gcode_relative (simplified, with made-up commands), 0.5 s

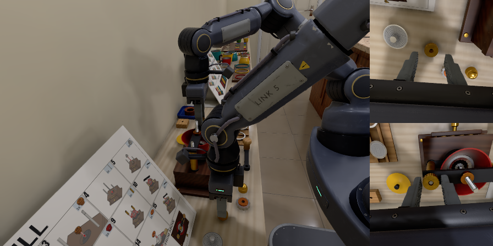R 517 -21 976, 0 0 -100, -4 100 0, 32. L 429 185 853, 0 0 -100, 1 -100 0, 44. Base. Camera 394 531 1285, 26 -83 -50, -96 -25 -9

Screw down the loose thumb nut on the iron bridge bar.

T1 G91 G1 X-0.2 Y-0.7 Z0.2 A0.0 B0.2 C-11.5 S16.7
